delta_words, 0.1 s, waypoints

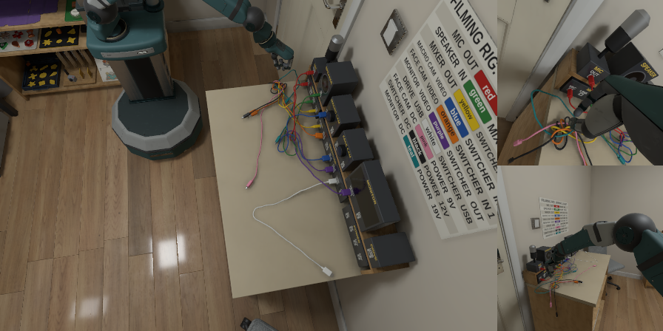R 160 890 781, 3 100 -1, 96 -3 -27, 0, tips 16 38 123, 16 57 123, 6 44 72. Base. Camera 996, 3 92 38, 100 -4 0

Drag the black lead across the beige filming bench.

R left 40 down 2 near 59 tipaway 13 cw 25 tipright 8 open 8t499492502i499506502m500500502 B500500500
